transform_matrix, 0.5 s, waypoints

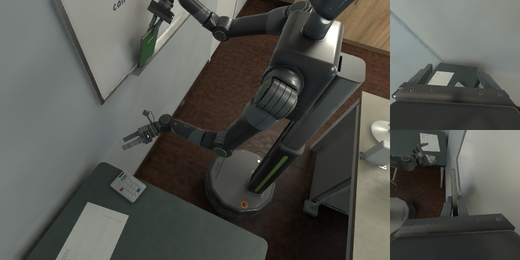R 705 -59 452, 21 68 -70, 96 0 28, 13. L 603 396 189, 61 77 -18, 50 -55 -67, 110. Camera 153 753 1113, 18 -51 -84, -91 -41 6
right matrix: -0.189 0.959 0.210 0.705 0.733 -0.004 0.680 -0.059 0.654 0.282 -0.702 0.452; gripper: 0.013
left matrix: 0.615 0.499 0.610 0.603 -0.315 -0.554 0.771 0.396 0.723 -0.666 -0.184 0.189; gripper: 0.110

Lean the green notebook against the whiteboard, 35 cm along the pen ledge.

right matrix: -0.189 0.960 0.208 0.702 0.734 -0.003 0.679 -0.057 0.653 0.281 -0.704 0.440; gripper: 0.046
left matrix: 0.796 0.126 0.592 0.556 -0.191 -0.876 0.443 0.480 0.574 -0.466 -0.673 0.112
